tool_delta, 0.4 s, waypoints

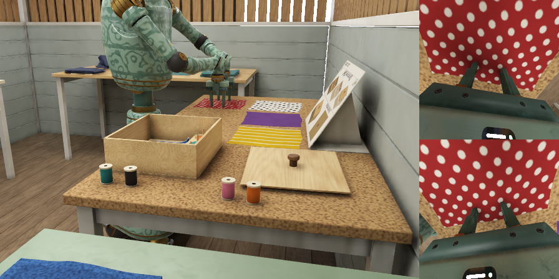R 41 387 1911, 1 100 0, 98 -1 -21, 50. L 80 388 2085, 0 100 0, -98 0 22, 50. Base. Camera 1202, 0 29 96, 100 0 0

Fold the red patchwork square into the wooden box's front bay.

R500500504500500501499 L500500502500500501499 B500500500
